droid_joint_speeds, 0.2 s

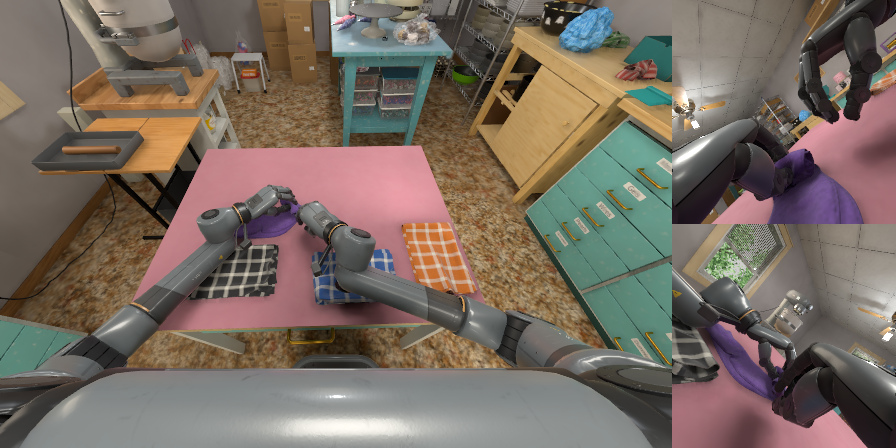R joints 19 30 -62 112 -20 -38 55, 496 87 174, 42 31 -85, 66 53 52, 6, tips 17 35 123, 25 59 125, 6 58 125, -14 59 121. L joints 8 42 -28 85 -39 29 74, 588 147 149, 45 -52 -72, -48 54 -69, 2, tips 18 -43 121, 25 -62 125, 6 -61 125, -13 -54 121. Torso joints 634. Base. Head 0 54. Camera 123 0 695, 58 0 -81, 0 -100 0

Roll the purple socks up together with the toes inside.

[0.00, 0.00, 0.00, 0.00, 0.00, 0.00, 0.00, 0.93, 0.000, 0.000, 0.000, 0.000, 0.000, 0.000, 0.000, 0.000, 0.000, 0.000, 0.000, 0.000, -0.04, 0.00, 0.03, -0.01, 0.02, 0.04, -0.04, 1.00, 0.000, 0.000, 0.000, 0.000, 0.000, 0.000, 0.000, 0.000, 0.000, 0.000, 0.000, 0.000, 0.000, 0.000, 0.000, 0.00, 0.00, 0.00]
